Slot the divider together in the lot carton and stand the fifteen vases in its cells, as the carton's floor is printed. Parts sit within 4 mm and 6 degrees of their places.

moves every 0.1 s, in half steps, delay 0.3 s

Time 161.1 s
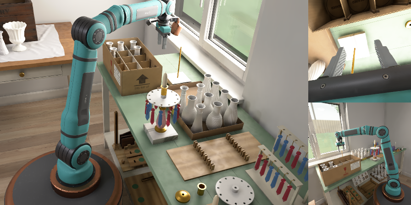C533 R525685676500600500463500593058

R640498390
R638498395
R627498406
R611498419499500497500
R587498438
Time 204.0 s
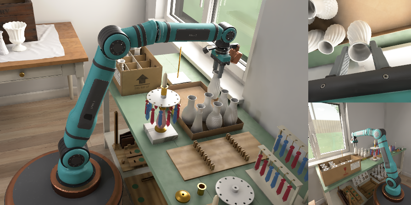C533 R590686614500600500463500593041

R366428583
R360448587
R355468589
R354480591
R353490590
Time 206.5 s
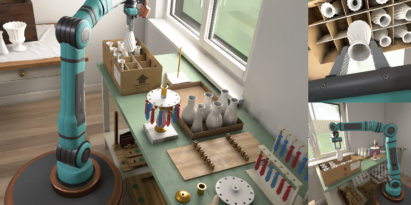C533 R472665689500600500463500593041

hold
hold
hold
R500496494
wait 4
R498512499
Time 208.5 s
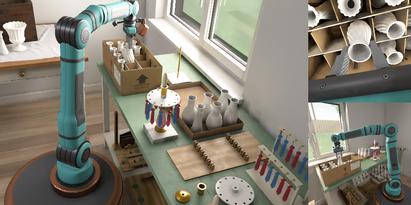C533 R472697689500600500463500593041

R499518497
hold
hold
R499498497
hold
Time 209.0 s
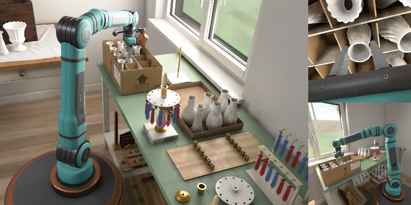C533 R472708689500600500463500593041

hold
R499500497498498499512
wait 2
R499496497500500500500
R499486497
R499468497
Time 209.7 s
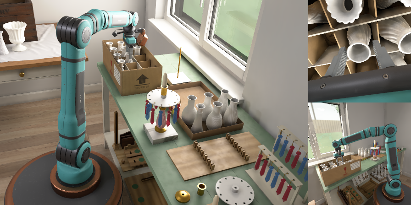C533 R472708689500600500463500593053

R508440486500504500500
R522412466500510500500
R547406435500516500500
R572422401500520500500
R591448377500522500500
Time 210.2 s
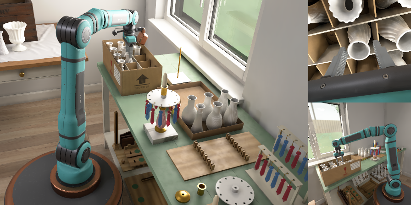C533 R472703688500600500464500593053

R600472362500524500500
R605486356500524500500
R606496352500524500500
R609498352500524498516
R607500351498524498500
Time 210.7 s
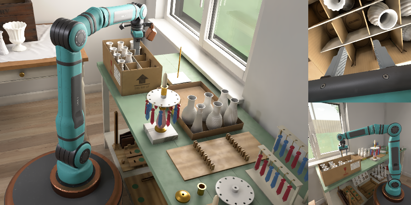C533 R487691668500600500477500597053

R608498353498524498500
R608500352498524500500
R609500353498524500500
R608498352498524498500
R607498352498524498500
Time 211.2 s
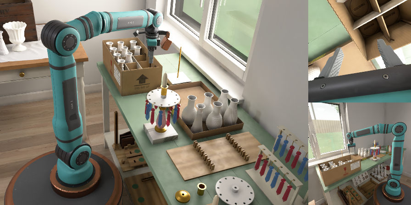C533 R508691640500600500493500600069

R608498353498524498500
R609500353498524498500
R609500353498524498500
R606500353500524498500
R606500355500524498500
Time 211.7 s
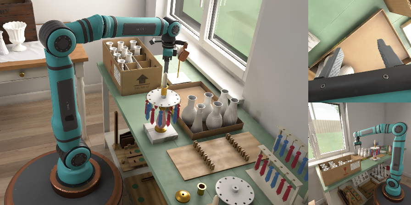C533 R530690612499600500509500600069

R598504365498522498500
R587510381498518498500
R566516408498514499500
R543526438498510499500
R523526466498508499500
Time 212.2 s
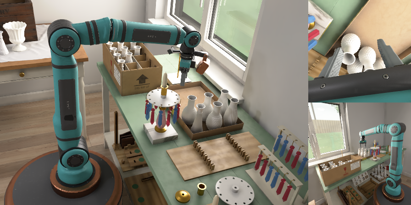C533 R550691584500600501525499597069

hold
R503508495500502500500
hold
hold
hold
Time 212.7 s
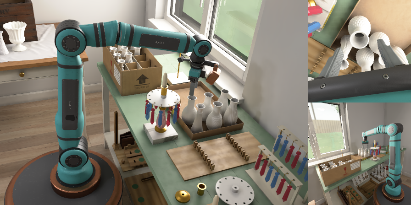C533 R557695574500600500531500595069

hold
hold
R497498503
hold
R497498503
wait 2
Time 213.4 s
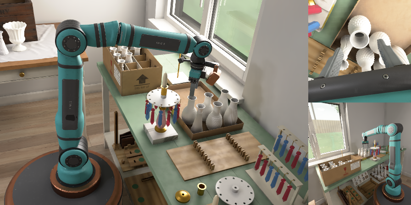C533 R558695574500600500531500595069

R496512501
R496528501
R496548501
R497558499
R497554499
R497542499
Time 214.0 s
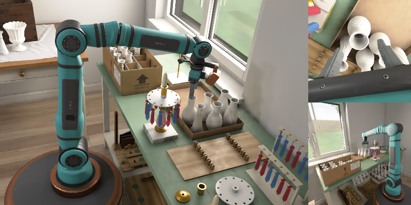C533 R557698575500600500531500595069

R498524501
hold
R498502501
hold
R497498499499500498460
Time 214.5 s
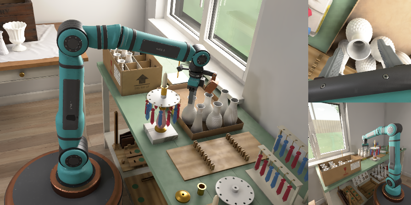C533 R557707575500600500531500595069

R498498501499500498460
R498498501499500498460
R498498501500500500490
R498498501500500500490
R498498501500500500490
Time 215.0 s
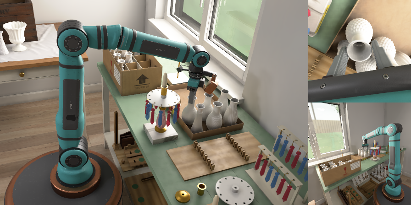C533 R557707575500600500531500595045

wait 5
R497480499500498500500
R498460501500496500500
R496422501500492500500
R494390506500488500500
R485360519500484500500
R476344538500482500500
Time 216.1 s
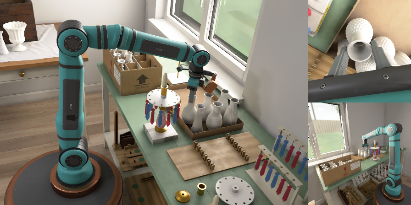C533 R557705575500600500530500595045

R462346566500480500500
R448358593500478500500
R435384616502478500500
R424408633502478500500
R416436646502478500500
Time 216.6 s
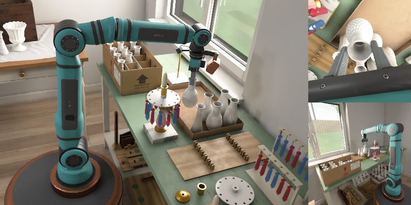C533 R554678581500600499519501598045

R413456653500478500500
R412474658500478500500
R411486659500478500500
R410494661502478500500
R409498662502478500500
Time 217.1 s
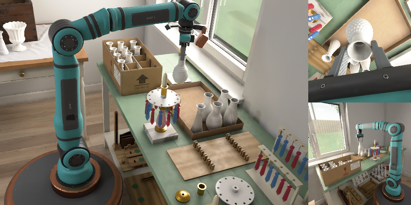C533 R539663608500600499504501600045

R411500661502478500500
R410500661502480502500
R411500660502480502500
R410500660500478502500
R409500660500478500500
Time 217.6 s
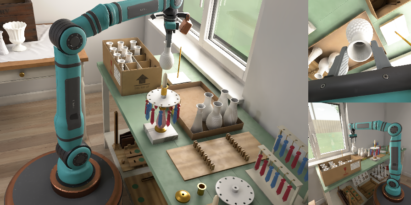C533 R522662639501600499489501599045

R410498661500478500500
R411500659502480500500
R414502652502480500500
R423506637502482501500
R434510616502484501500
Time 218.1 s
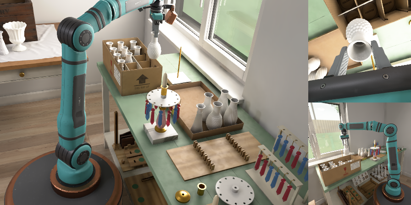C533 R505662670501600499475501597045

R453516584502488501500
R469520553502492501500
R484516526
R494508510500498500500
R497500501
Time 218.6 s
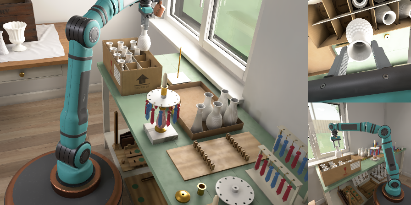C533 R492664694500600500464500593045

hold
hold
hold
hold
hold
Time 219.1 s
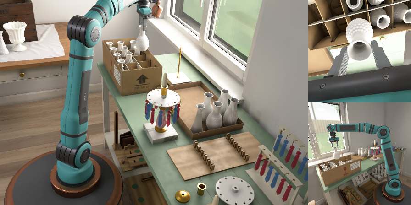C533 R491666697500600500463500593045

R502496494
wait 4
R499512497
R499532497
R499564497
R499590497
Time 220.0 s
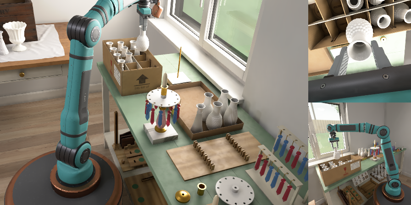C533 R491666696500600500463500593045

R499614497
R499628497
R499632497
R499626497
R499606497
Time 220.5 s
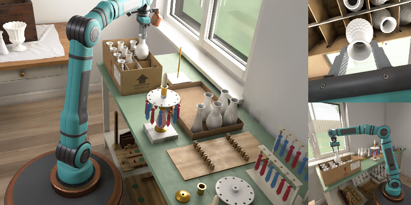C533 R491684697500600500463500593045

R500582496
R500554496
R500534496
R499516497
hold
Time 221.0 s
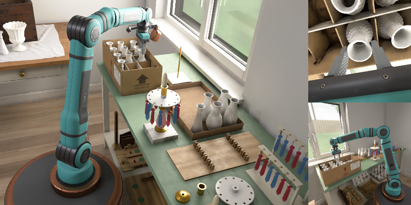C533 R491705696500600500463500593045

hold
hold
R499500497500500500513
hold
hold
R499498497
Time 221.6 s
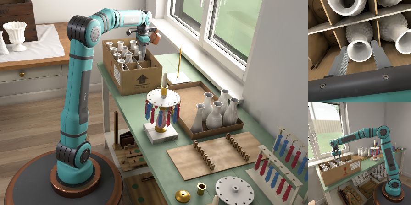C533 R491707696500600500463500593045

R499488497
R499470497
R507440488
R516410470
R534404442
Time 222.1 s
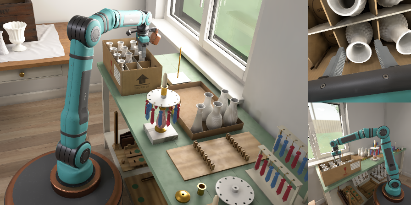C533 R491707696500600500463501593058

R552420413
R564450394
R572474384
R577488378
R583496367500500500500
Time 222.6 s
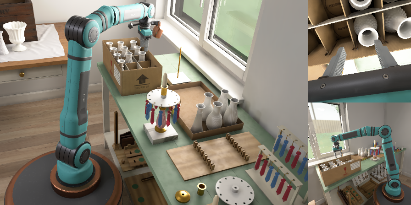C533 R497693688500600500463500593058

R591496358
R598498352
R602496351
R604498352
R608498353
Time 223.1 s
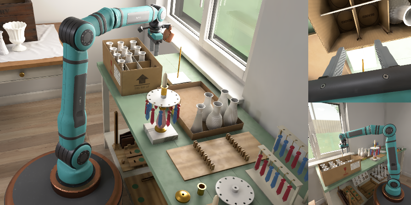C533 R513691663500600500463500593058

R610498354
R611498357
R613498358
R614498360498500499511
R617498362
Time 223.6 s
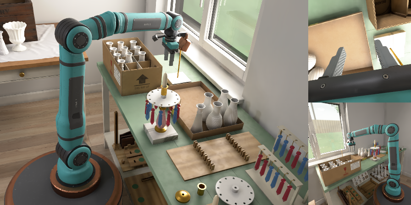C533 R533691635500600501463499593058

R617500363
R617498368
R609498378
R598498393
R587502405
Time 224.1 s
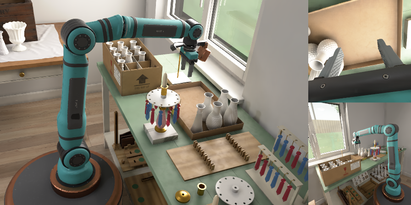C533 R556691608499600500463499593069

R579508415
R564516431
R544524453
R523524475
hold
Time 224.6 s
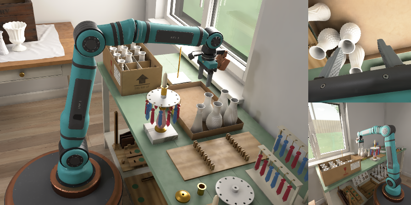C533 R575692588499600500463500593069

R501506496
hold
hold
hold
hold
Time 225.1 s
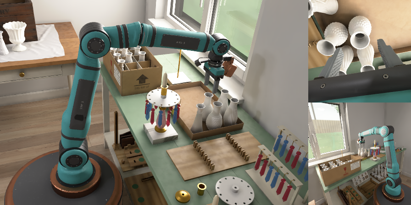C533 R579695583500600500463500593069

hold
R497498503
R496498505
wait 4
R497510501
R497526501
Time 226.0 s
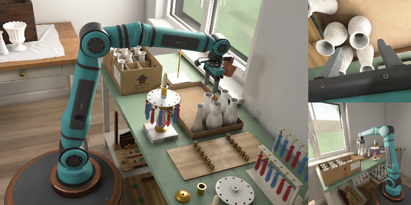C533 R579696583500600500463500593069

R497546501
R497560501
R498556499
R498542499
R498524499
hold
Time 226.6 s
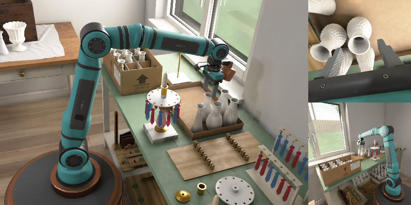C533 R579704584500600500463500593069

hold
hold
R497498501501500498460
R497498501501500498460
R496498500500500500460
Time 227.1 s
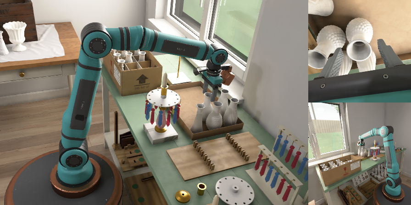C533 R579707583500600500463500593069

R496498500500500500490
R497498501500500500490
R498498499500500500490
hold
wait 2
R497498501
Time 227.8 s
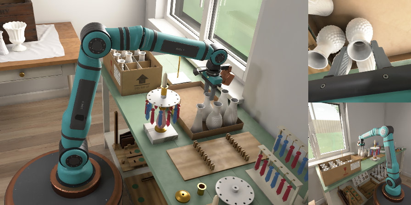C533 R579707583500600500463500593045

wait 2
R497480501
R497460501
R496424500
R492392503
R483360517
R470344531
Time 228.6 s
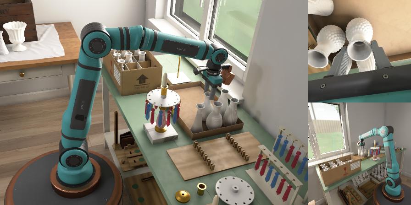C533 R579705584500600500463500593045

R450346555
R431358576
R414384597
R401408614
R391434622
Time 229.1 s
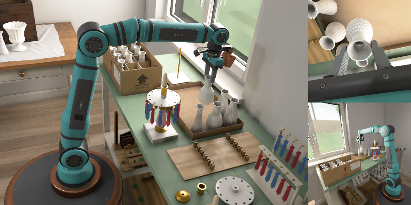C533 R574679589500600500463500593045

R384452630
R383472632
R380484635
R380492635
R380496635
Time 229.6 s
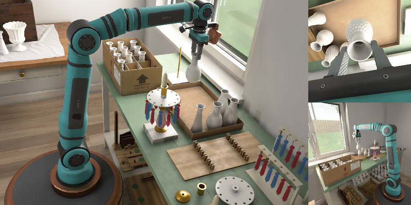C533 R555663611500600500463500593045

R380498635
R380498635
R381500636
R381500636
R382500634
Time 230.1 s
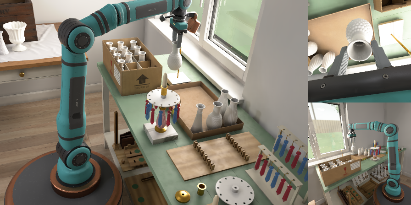C533 R532662638500600500463500593045

R386500629
R396504616
R412508596
R438516570
R461520545
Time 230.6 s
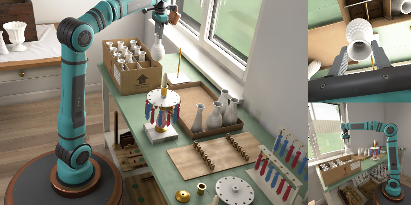C533 R509662664500600500463501593045

R481516520
R491508507
hold
hold
hold
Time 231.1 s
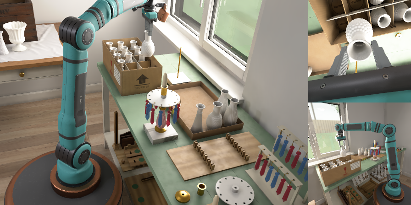C533 R499665676500600500463500593045

hold
hold
R501496496
R502496494
hold
R500496494
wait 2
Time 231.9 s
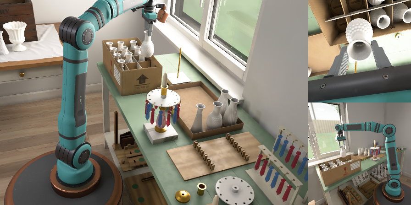C533 R499666676500600500463500593045

hold
R498514499
R497534501
R497564501
R498590499
R499614497
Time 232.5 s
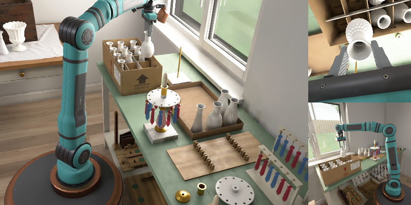C533 R499668676500600500463500593045

R499628497
R499632497
R499626497
R498606495
R498582495
